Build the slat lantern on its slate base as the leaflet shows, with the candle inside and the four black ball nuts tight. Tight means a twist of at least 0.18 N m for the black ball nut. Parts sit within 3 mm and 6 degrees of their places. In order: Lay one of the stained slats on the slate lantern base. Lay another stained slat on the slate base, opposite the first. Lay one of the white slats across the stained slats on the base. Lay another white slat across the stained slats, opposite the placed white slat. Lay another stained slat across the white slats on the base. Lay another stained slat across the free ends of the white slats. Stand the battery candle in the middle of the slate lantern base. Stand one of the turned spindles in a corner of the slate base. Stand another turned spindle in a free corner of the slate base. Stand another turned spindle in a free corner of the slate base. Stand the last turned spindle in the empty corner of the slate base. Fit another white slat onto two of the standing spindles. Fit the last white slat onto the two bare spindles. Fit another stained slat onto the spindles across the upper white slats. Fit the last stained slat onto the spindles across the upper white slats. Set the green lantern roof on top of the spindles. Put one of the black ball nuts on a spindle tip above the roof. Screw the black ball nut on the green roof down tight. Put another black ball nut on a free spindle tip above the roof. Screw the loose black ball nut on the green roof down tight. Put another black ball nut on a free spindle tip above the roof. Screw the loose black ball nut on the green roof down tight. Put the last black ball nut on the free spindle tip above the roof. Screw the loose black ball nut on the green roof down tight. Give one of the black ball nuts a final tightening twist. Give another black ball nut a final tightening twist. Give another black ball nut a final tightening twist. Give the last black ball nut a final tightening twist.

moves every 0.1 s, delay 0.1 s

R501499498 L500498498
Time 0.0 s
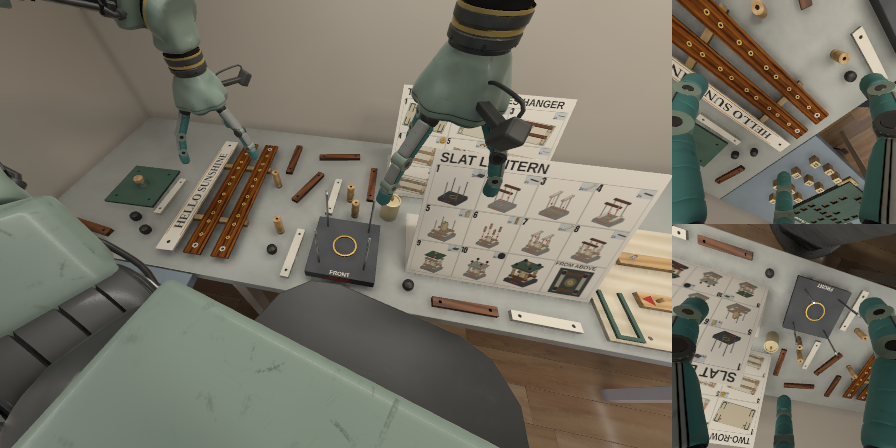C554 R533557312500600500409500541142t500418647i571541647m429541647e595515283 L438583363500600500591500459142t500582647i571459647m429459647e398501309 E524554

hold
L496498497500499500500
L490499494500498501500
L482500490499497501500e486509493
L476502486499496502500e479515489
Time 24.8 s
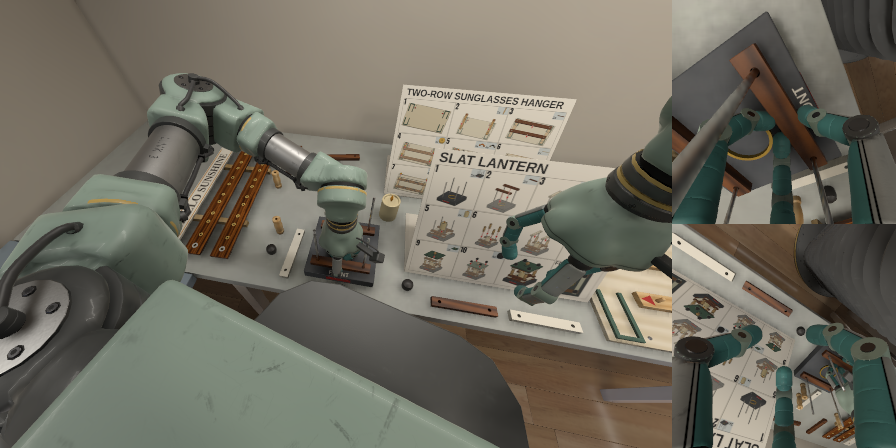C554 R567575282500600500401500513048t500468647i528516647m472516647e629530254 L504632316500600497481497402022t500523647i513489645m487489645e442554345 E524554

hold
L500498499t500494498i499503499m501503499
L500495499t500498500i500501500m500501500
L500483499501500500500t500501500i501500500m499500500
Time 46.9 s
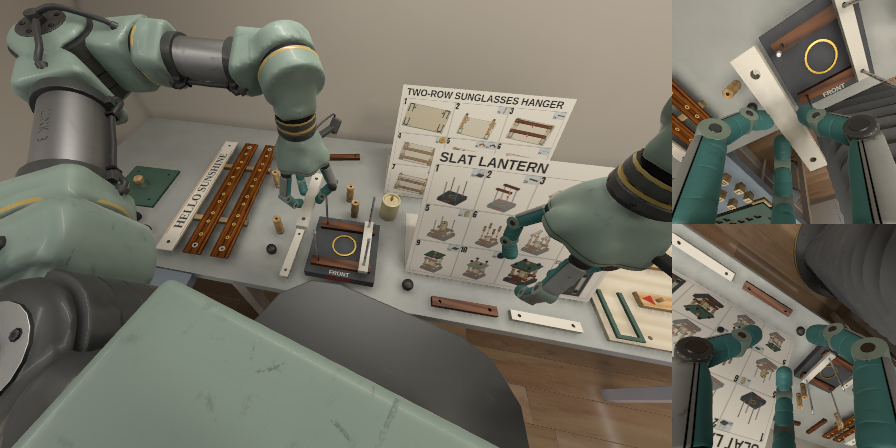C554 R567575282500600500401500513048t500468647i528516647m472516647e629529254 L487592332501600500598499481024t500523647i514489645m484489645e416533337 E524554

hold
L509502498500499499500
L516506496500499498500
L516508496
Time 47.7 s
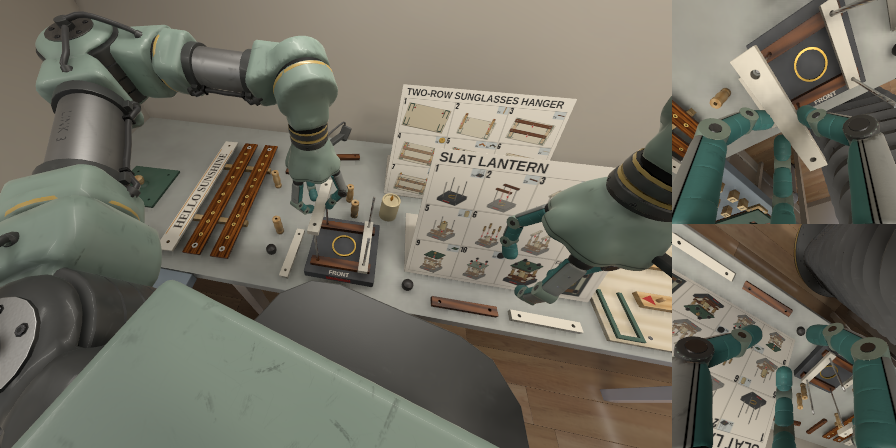C554 R567575282500600500401500513048t500468647i528516647m472516647e629529254 L492596331503600500598497482024t500523647i514489645m484489645e420535339 E524554

L499507499
L500516499
L500526499
L500540499
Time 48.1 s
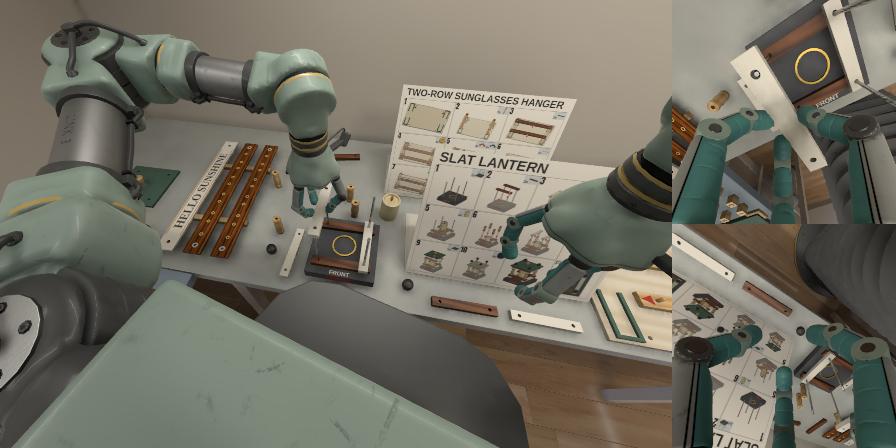C554 R567575282500600500401500513048t500468647i528516647m472516647e629529254 L492601331503600500598497482024t500522647i514489645m484488645e420538339 E524554

L500549499
L500555498
L500554498
L499545498
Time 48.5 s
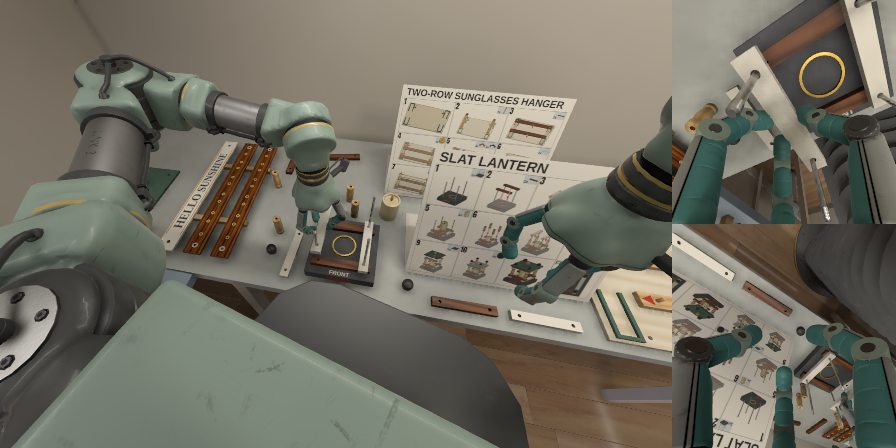C554 R567575282500600500401500513048t500468647i528516647m472516647e629529254 L492619331503600500598497482024t500522646i514489645m484488644e422549340 E524554

L500533499
L500518499
L500507499
hold
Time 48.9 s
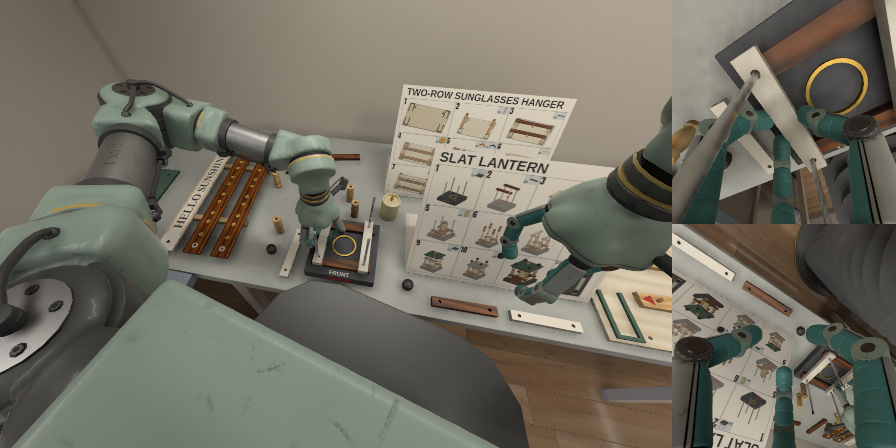C554 R567575282500600500401500513048t500468647i528516647m472516647e629529254 L492629331503600500598497482024t500522647i514489645m484488644e422555340 E524554

hold
R508496491500502500500 L500498499t500495499i499504499m501503500
R518494483500506499500 L500495499t500498500i499501500m500501500
R532495471500510499500 L500484499500500502500t500501500i501500500m499500500
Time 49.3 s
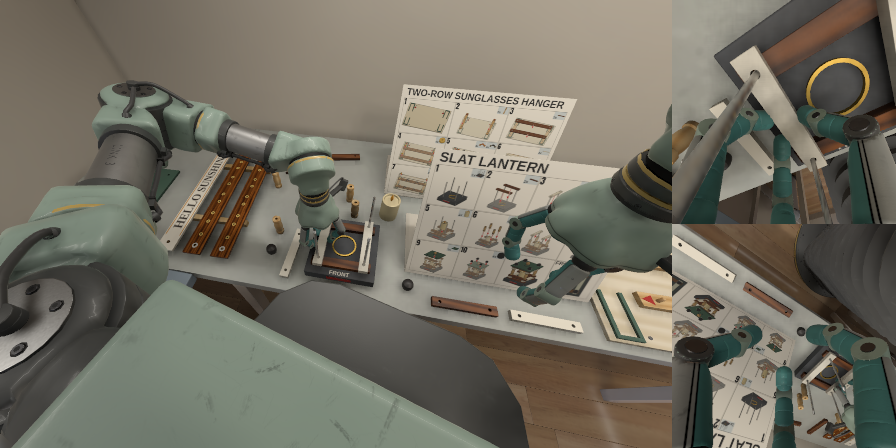C554 R569574280500600500401500515048t500468647i528516647m472516647e631529250 L492628331503600500598497482025t500523647i514488645m484488645e422555340 E524554

R541498463500512500500 L501470499500500503500t500502499i502499500m498499500
R544501460500513500500 L501458498t500503499i503498500m497498500
R541502463500512500500 L501450498t500504499i504498500m496498500
R532502471500510500500 L500447499t500511500i514494501m488494501
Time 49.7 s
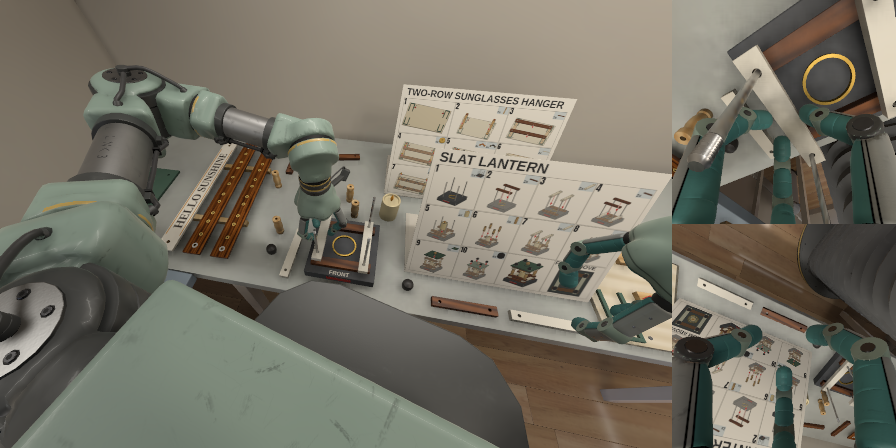C554 R583574268500600500404500530048t500468647i528516647m472516647e639532229 L491616331500600500598500482031t500526646i516487645m481487645e422547341 E524554

R522502479500507500500 L498447500t500513500i516494501m487494501
R511501489 L494449501500498501500t500510500i514495501m488495501
R504500495 L488453503499495500500
L471465507499488500500i504499500
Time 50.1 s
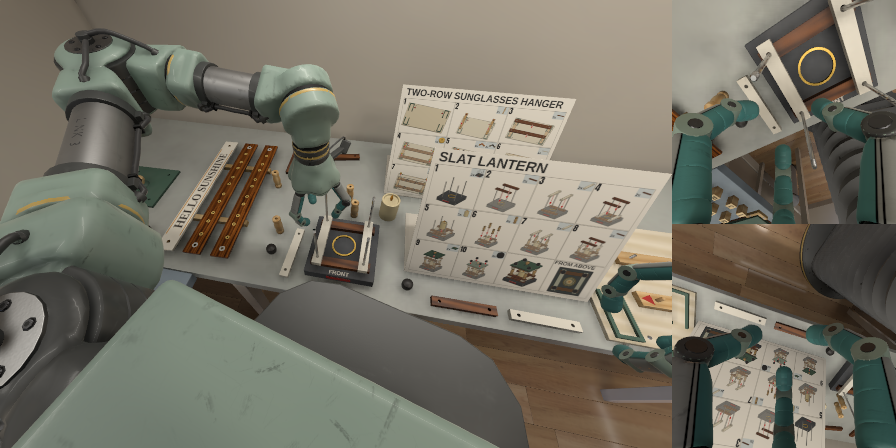C554 R589575263500600500406500535048t500468647i528516647m472516647e641534219 L490599331500600500599500484059t500538646i531481646m469481646e420537339 E524554

L456478510500482500500
L453490509500481500500
R498498499 L462495507500485501500
L478498504500491501500
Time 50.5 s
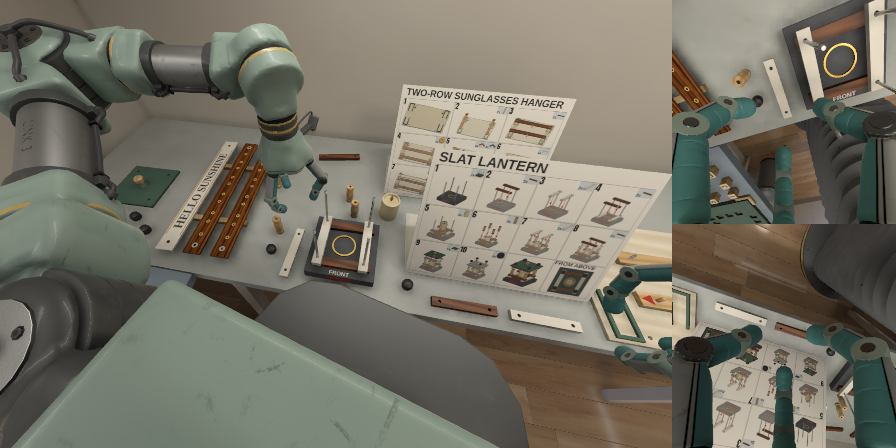C554 R590575263500600500406500535048t500468647i528516647m472516647e642534219 L476593335501600500600499504061t500539646i533481646m468481646e406536332 E524554

hold
hold
L500499499500500500500
hold
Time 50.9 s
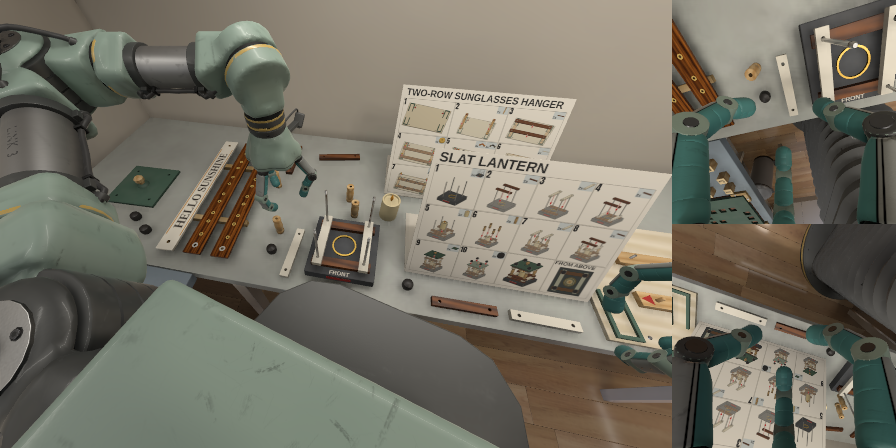C554 R590575263500600500406500535048t500468647i528516647m472516647e641534219 L474593335500600500600500508061t500539646i533481646m468481646e404536331 E524554

hold
hold
hold
R500497499 L500496499
R500490499e500492502 L500489499e502490501
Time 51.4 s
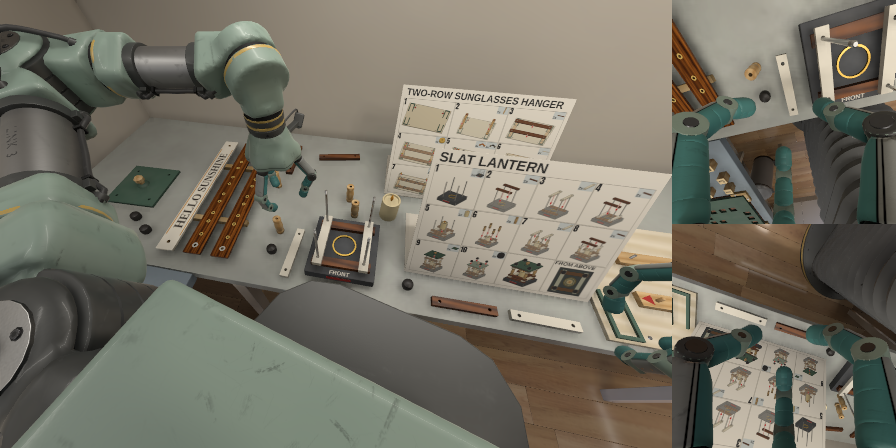C554 R590575263500600500406500535048t500468647i528516647m472516647e642534219 L474593335500600500600500507061t500539646i533481646m468481646e404536331 E524554

R499481499e500482502 L500480499e502480501
R499473499e500474502 L500473499e502472501
R499471499e500472501 L500472499e502472501
R500475499e500475501 L500475499e502476501
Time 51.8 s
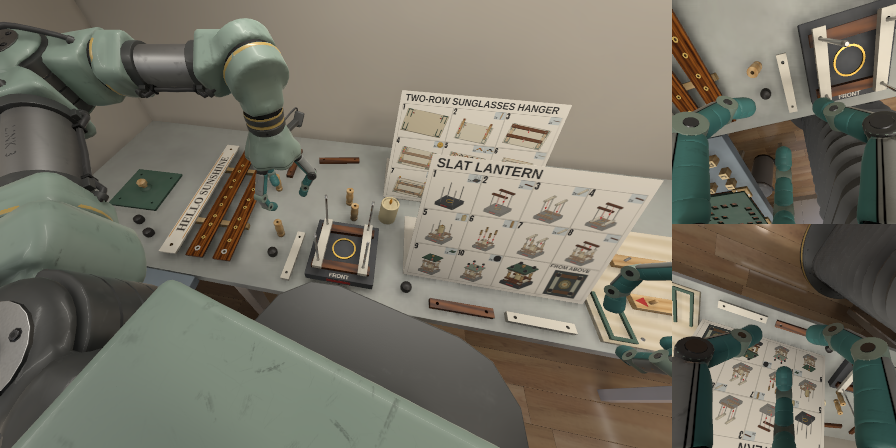C554 R589575263500600500406500535048t500468647i528516647m472516647e642534219 L474593335500600500600500508061t500539646i533481646m468481646e404536330 E524554

R500483499 L500483499e500484501
hold
hold
hold
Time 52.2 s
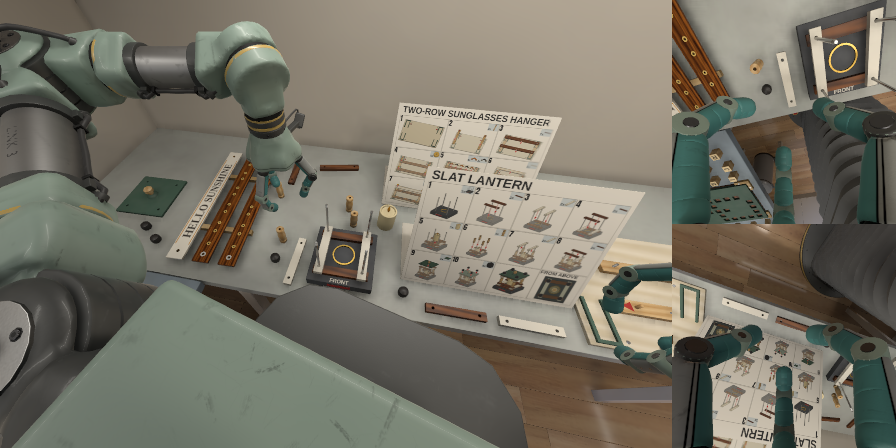C554 R590576263500600500406500535048t500468647i528516647m472516647e642534219 L474593335500600500600500507061t500539646i533481646m467481646e404536331 E524554

hold
hold
hold
B500501496
B500502485
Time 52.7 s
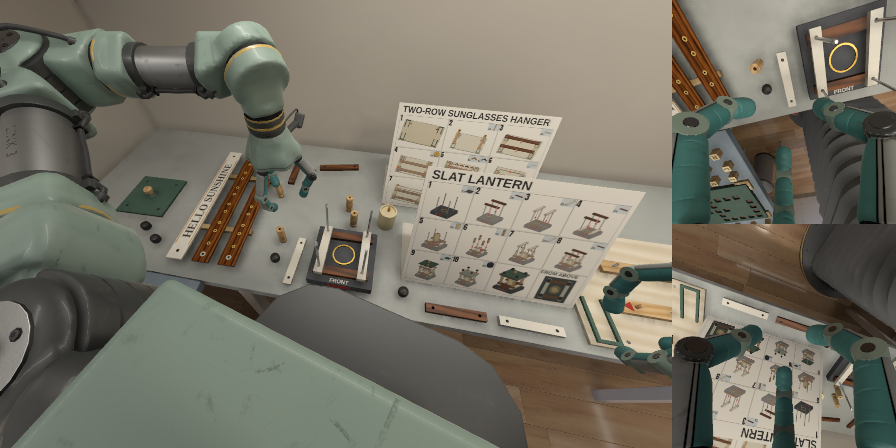C554 R590575263500600500406500535048t500468647i528516647m472516647e642534219 L474593335500600500600500507061t500539646i533481646m467481646e404536331 E524554

B500504471
B499506457
B499508445
B499509435
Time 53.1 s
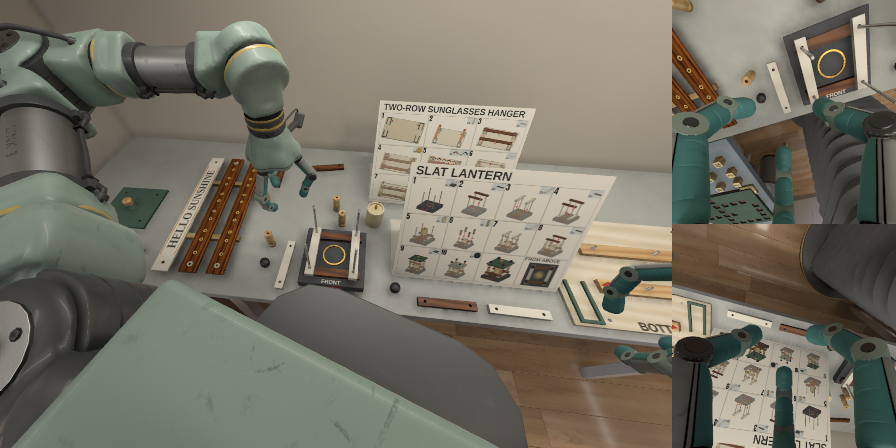C554 R590575263500600500406500535048t500468647i528516647m472516647e642534222 L474593335500600500600500507061t500539646i533481646m467481646e402536328 E524554

B499509428
B499510424
B500511424
B500510427
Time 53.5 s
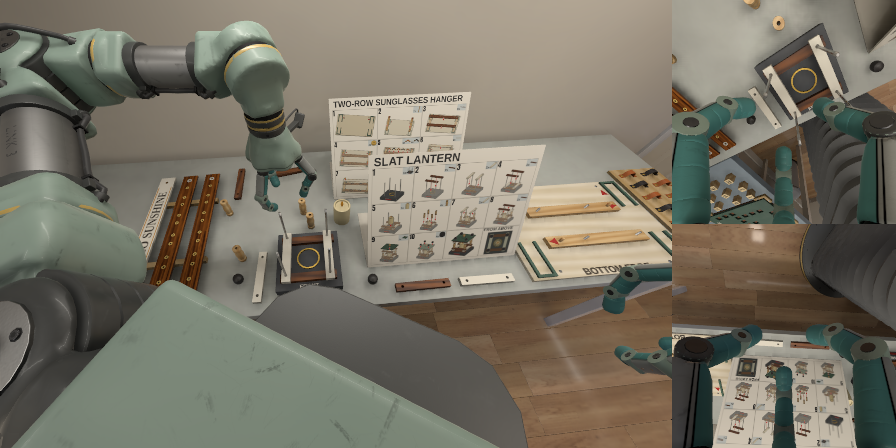C554 R590575263500600500406500535048t500468647i528516647m472516647e641534219 L474593335500600500600500507061t500539646i533481646m467481646e404536331 E524554

B499509433
L499499499 B499508442
B499506453
B500504467
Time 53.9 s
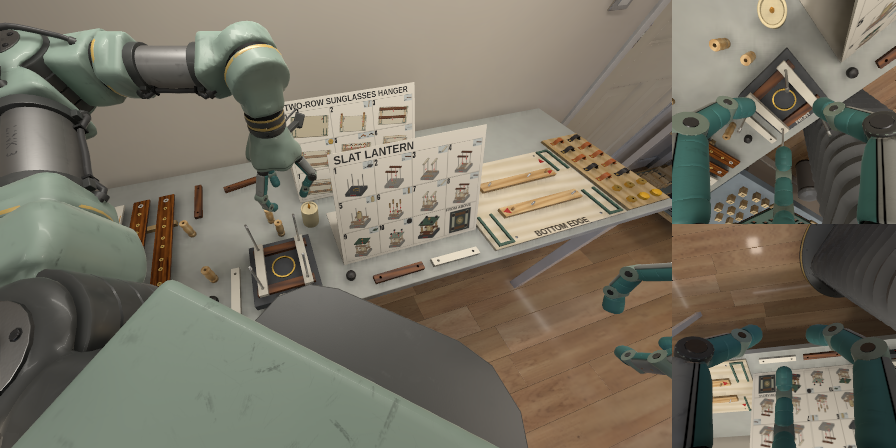C554 R590575263500600500406500535048t500468647i528516647m472516647e642534219 L474593335500600500600500507061t500539646i533481646m467481646e404536330 E524554

B500503482
hold
hold
hold
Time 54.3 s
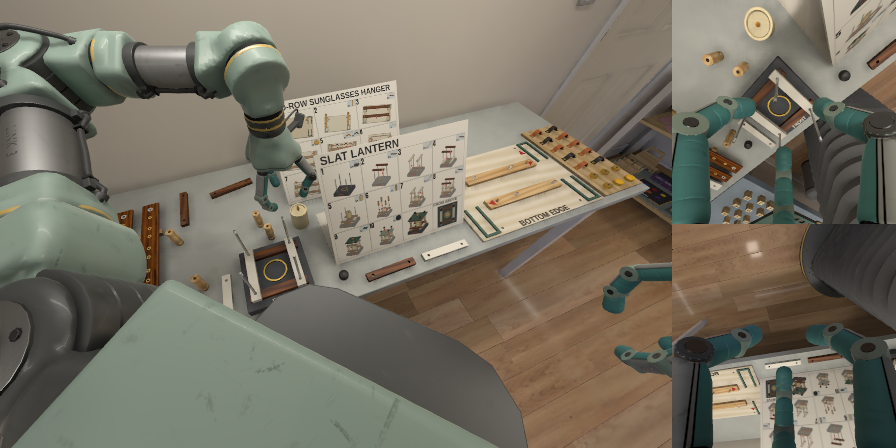C554 R590575263500600500406500535048t500468647i528516647m472516647e642534219 L474593335500600500600500507061t500539646i533481646m467481646e404536330 E524554

hold
hold
L489503509500490500500t500502500i502499500m497499500
L477509521500478500500
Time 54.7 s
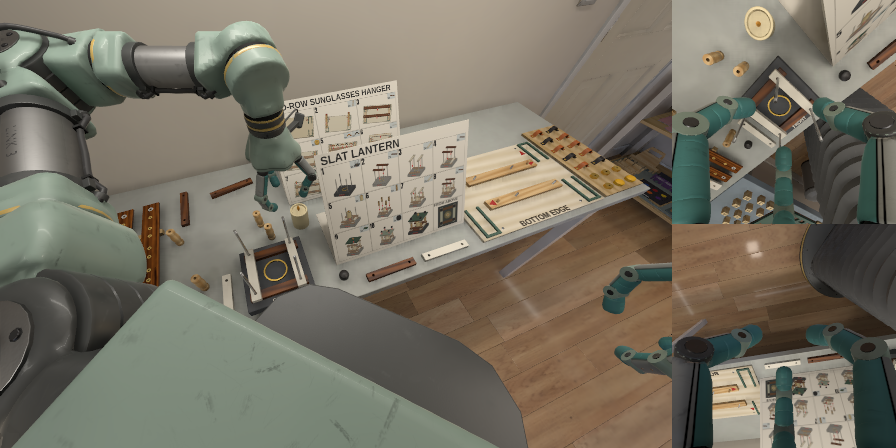C554 R590575263500600500406500535048t500468647i528516647m472516647e641534219 L473593336500600500600500510062t500539646i534481646m467481646e403536330 E524554

L462520535500464500500
L453530543501457500500
L448537547501453500500
L448539548501451500500
